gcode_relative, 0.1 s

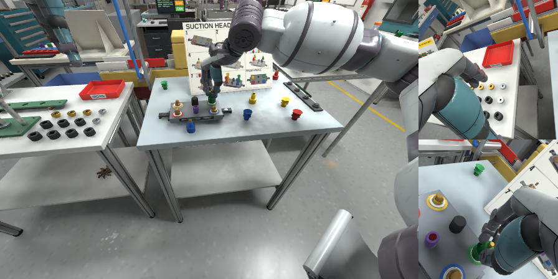R 670 -408 80, 0 0 -100, 99 -10 0, 7, tips 21 44 152, 34 72 154, 9 72 154. L 768 -45 265, 0 0 -100, -100 0 0, 119, tips 22 14 152, 30 -130 154, 6 -130 154. Base. Camera 240 -51 374, 55 -44 -71, -62 -78 0

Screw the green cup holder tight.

T1 G91 G1 X-0.1 Y0.2 Z0.8 A0.0 B-0.1 C-10.2 S0.0
T1 M100 (thumb) 0.2 1.1 -0.1
